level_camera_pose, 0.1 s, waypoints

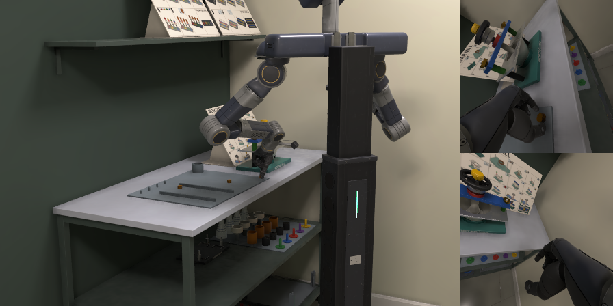R 473 432 2800, -1 100 0, -37 0 93, 28, tips 15 17 125, 15 76 126, 6 44 74, -10 40 66, -22 39 60. L 131 620 2579, -26 97 -1, 5 0 -100, 15, tips 15 -26 125, 15 -68 125, 6 -43 74, -10 -41 66, -21 -39 60. Base. Camera 644, 0 20 98, 100 1 0
R618608950499600500463500593028t500500500i500500500m500500500r500500500l500500500 L533655895474597499505500400015t500500500i500500500m500500500r500500500l500500500 B500500500

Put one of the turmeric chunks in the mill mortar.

R618608950498600500463500593028l500500499 L533656895474597498505499400006t500493500i500506500r500501499l501500499
